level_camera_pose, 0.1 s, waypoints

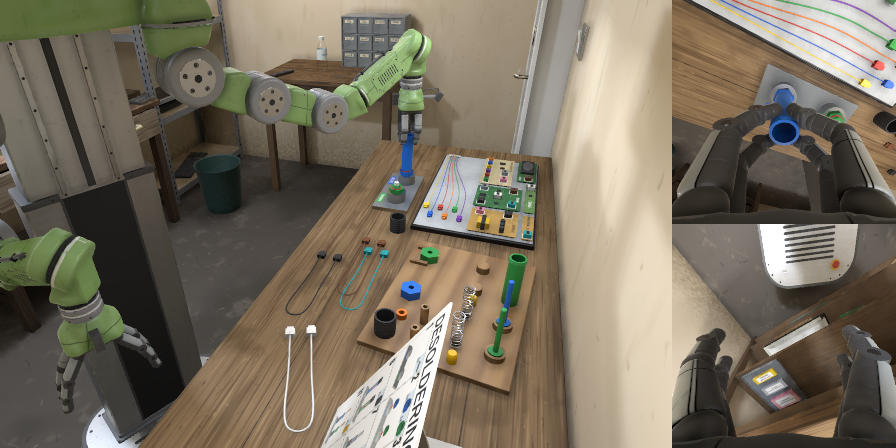R -414 633 556, 0 100 0, 78 0 63, 126, tips 18 -74 147, 18 74 147, -18 74 147, -18 -74 147. L 196 479 1269, 0 100 0, 3 0 -100, 3, tips 19 10 145, 18 -10 145, -18 -9 144, -18 9 145. Base. Camera 1427, -1 51 86, 100 3 0
R396658389500600500578500563126t500500500i500500500m500500500r500500500 L549620567500600500503500400003t500500500i500500500m500500500r500500500 B500500500

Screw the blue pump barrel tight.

L549620567500600500442500419001t499487494i500520490m500519491r500480489
